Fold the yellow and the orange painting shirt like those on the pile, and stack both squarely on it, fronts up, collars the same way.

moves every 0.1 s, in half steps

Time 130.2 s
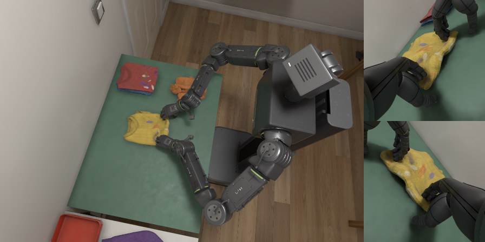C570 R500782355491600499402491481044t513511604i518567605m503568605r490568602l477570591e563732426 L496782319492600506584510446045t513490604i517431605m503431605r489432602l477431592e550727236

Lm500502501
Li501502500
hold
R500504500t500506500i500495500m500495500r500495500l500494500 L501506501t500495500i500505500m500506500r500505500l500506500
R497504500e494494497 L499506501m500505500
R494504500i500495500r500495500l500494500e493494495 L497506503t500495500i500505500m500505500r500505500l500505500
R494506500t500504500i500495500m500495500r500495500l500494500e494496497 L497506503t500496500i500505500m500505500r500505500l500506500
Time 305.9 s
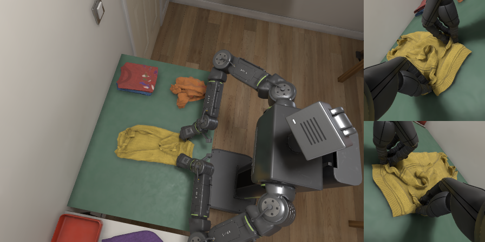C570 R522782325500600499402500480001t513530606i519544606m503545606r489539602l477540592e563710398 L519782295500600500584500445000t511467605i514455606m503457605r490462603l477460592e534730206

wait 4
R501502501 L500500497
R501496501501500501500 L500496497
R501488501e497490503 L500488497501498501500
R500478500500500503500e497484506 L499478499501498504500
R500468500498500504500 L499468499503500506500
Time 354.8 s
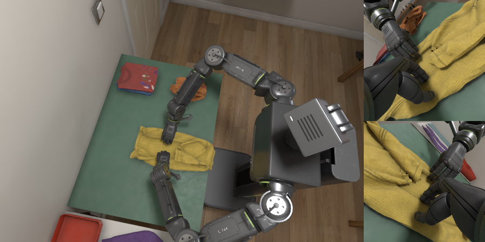C570 R503782325500600499470499404026t513520604i518558605m504559605r490559602l477561591e550698394 L497782295500600500491500400026t513480604i518441605m503441606r489441602l477439592e521709210

hold
hold
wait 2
Rt500504500i500495500m500495500r500494500l500495500 Lt500495500i500505500m500506500r500505500l500505500
hold
Ri500495500m500495500r500494500l500495500 Lt500495500i500505500m500506499r500505500l500505500
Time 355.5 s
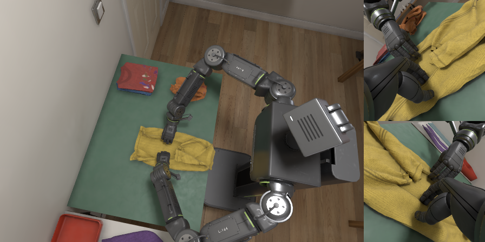C570 R503782325500600500471500404020t513523604i518555605m504555605r490555603l477557591e550698394 L497782295500600500491500400019t513477604i518445605m503445606r489445602l477443592e521709210

Rt500503500i500495500m500495500r500494500l500495500 Lt500496500i500505500m500506499r500505500l500505500
Rt500503500i500495500m500495500r500494500l500495500 Lt500496500i500505500m500506500r500505500l500505500
Ri500495500m500495500r500494500l500495500 Lt500496500i500506500r500505500l500505500
Rt500503500i500495500m500495500r500494500l500495500 Lt500495500i500506500m500505500r500505500l500505500
Rt500504500i500495500m500495500r500494500l500495500 Lt500495500i500506500m500506500r500505500l500505500
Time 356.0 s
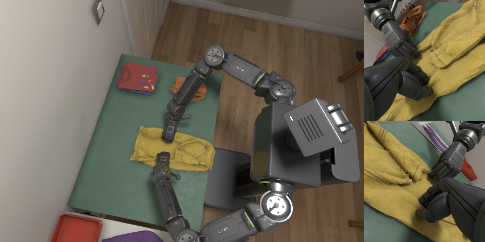C570 R503782325500600500471500404009t513526604i518548605m504548605r490547603l476550592e550698394 L497782295500600500491500400008t513473605i518452606m503452606r489452602l477450592e521709210

Rt500504500i500494500m500495500r500494499l501495500 Lt500494500i500507500m500506500r500505500l500505500
Rt500504500i500494499m500494499r500494499l501495500 Lt500493500i500507499m500506500r500505500l500505500
Rt500505500i500494499m500495500r500495500l500495500 Lt500492499i500507498m500507499r500505500l500505500
Rt500505500i500495498m500495500l500495500 Li499504499m500503499r500506500l501506500
Rt500506500m500496500l500496500 Lt501485495i499509497m501506497r500504500
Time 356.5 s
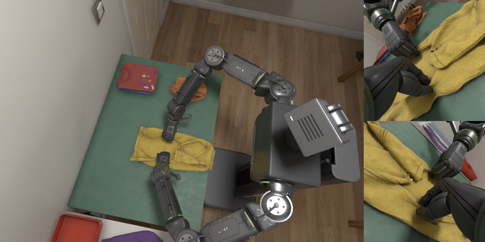C570 R503782326500600500471500404000t513529605i518542606m504542606r490539603l476542592e550698394 L497782295500600500491500400001t513471606i518457606m502457607r489459602l476458592e521709210

Rt500505499i500497499m500498499 Lt502476491i498513494m501508495
Rt501512496i499495498m500496497 Lt503471488i498516493m501510495l500501500
Rt502520492i498490496m500493496
Rt503526489i498486494m501492496
Rm501492496
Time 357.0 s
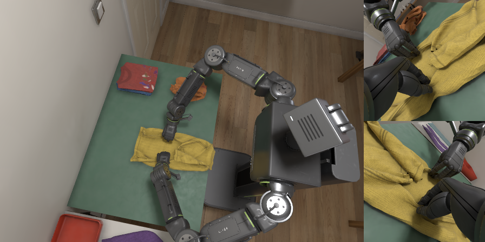C570 R503782325500600500471500404000t513531605i517542605m503540606r490538603l477540592e550698394 L497782295500600500491500400000t513470606i518457606m501458607r489462602l477460592e521709210

Lm503509495
hold
hold
hold
hold
R501498499499500501500 L501498501503500500500
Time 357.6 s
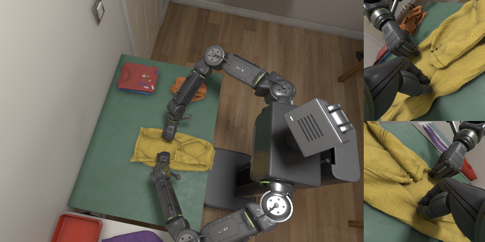C570 R503782325500600500471500404000t513532605i517542605m503540606r490538603l477540592e550698394 L497782295500600501491500400000t513470606i518457606m503458607r489462602l477460592e521709210

R501494499494500503500 L501496501504500499500
R502490496490500504500 L503492503508500500500
R502486496487500504500 L504488504513500499500
R502484493486500505500 L504484507516500499500
R502486493483500505500 L502482509518500499500
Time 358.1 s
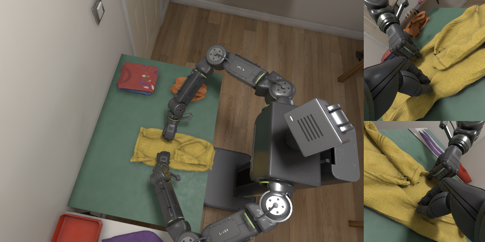C570 R503780324498600492471492405000t513532605i517542605m503540606r490538603l477540592e553700396 L497780296501600508491508401000t513469606i518457606m503458607r489462602l477460592e523710208

R502488493483500505500 L504486507518500499500
R502490493483500505500 L502490509517500498500
R500494492484500506500 L504494510517500498500
R500498492484500506500 L504498510516500499500
R500502489486500505500 L505502512516500499500
